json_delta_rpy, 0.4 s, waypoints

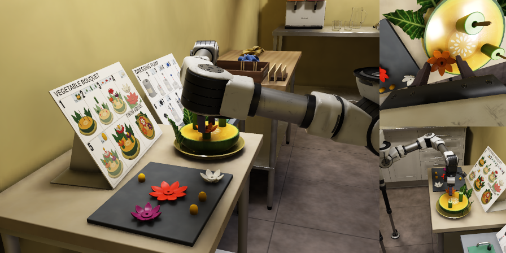R 714 -180 104, 0 -1 -100, 0 -100 1, 62. Base. Camera 255 797 494, 44 -83 -34, -89 -46 -2

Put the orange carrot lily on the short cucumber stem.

{"arm": {"position": {"x": 0.2, "y": 0.1, "z": -0.6}, "rotation": {"roll": -0.1, "pitch": 0.6, "yaw": -0.2}, "grip": 0.71}, "base": {"forward": 0.4, "left": -0.1, "turn_left": 0.0}}
